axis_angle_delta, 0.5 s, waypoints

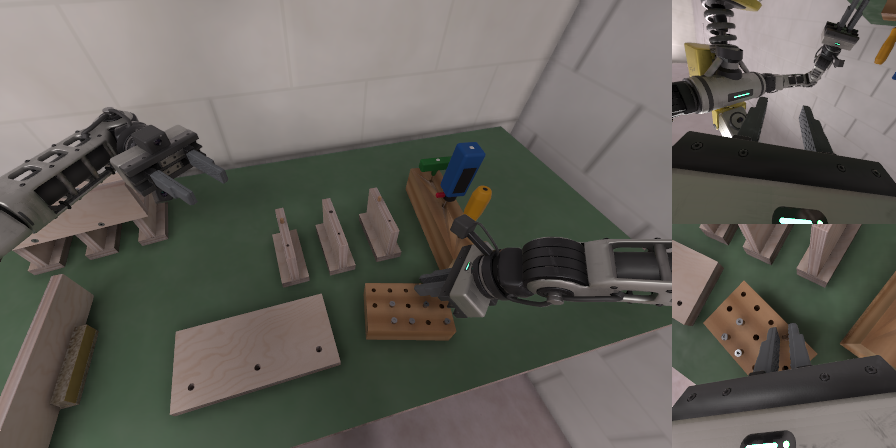R 367 -159 69, 32 48 -82, 83 -55 0, 14. L 410 185 270, -58 -82 0, 82 -58 0, 42. Base. Head 0 50. Camera 117 1 536, 64 0 -77, 1 -100 0

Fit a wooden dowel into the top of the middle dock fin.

right position: 0.0 0.0 0.6; rotation: 0.00 0.01 -1.00 0.2; gripper: 0.0
left position: 0.0 0.0 0.0; rotation: -0.92 0.33 0.21 0.1
base: 0.0 0.0 0.0
head: 0.1 0.0
